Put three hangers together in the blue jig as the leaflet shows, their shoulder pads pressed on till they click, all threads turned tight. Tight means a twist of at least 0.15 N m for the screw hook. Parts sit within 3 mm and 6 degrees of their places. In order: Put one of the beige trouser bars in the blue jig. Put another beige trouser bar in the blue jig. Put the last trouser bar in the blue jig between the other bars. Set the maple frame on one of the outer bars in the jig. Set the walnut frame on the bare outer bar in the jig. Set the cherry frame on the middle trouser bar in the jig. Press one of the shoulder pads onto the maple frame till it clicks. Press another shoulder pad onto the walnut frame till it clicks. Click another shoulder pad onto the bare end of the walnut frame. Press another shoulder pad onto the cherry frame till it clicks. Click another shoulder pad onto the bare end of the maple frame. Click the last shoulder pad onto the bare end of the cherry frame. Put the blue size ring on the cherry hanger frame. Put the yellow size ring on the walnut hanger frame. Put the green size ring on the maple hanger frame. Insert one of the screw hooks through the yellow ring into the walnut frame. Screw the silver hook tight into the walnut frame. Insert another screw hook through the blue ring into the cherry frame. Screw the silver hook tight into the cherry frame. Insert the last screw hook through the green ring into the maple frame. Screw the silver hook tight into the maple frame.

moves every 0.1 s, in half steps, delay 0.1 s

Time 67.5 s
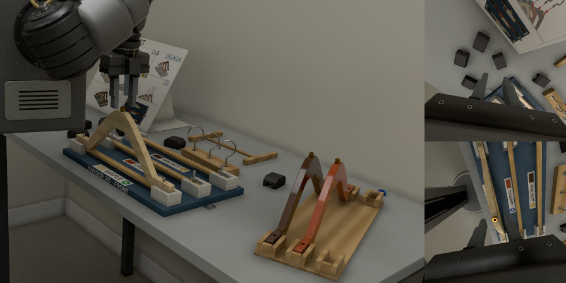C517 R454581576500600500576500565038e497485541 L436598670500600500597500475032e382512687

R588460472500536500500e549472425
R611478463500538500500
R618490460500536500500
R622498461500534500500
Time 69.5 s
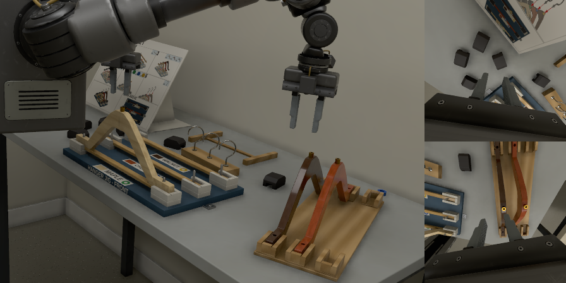C517 R560579542499600500593501463038e528493490 L436598670500600500597500475032e381512687

R519532495500516500500
R504518501
R500504502500502498500
hold
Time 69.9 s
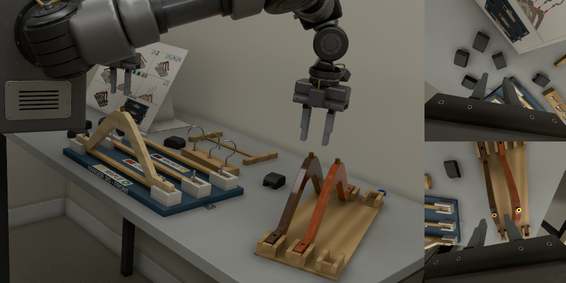C517 R564584541499600500589501454038e530498491 L436598670500600500597500475032e382512687

hold
R500520502
R499540504
R497556504
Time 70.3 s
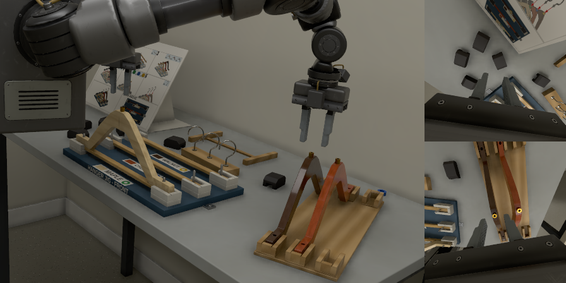C517 R564586541500600500588500453038e531498491 L436598670500600500597500475032e382512687

R500558502500502500500
R500554500
R500546500
R498528500
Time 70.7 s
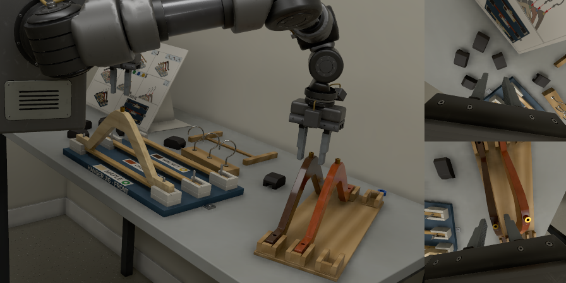C517 R564597541500600500588500453038e533505492 L436598670500600500597500475032e382512687

hold
hold
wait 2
R500500498500500500462
hold
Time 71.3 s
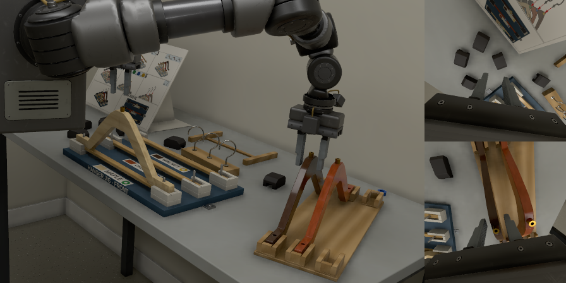C517 R563599541500600500588500453038e533507492 L436598670500600500597500475032e382512687

hold
hold
hold
hold
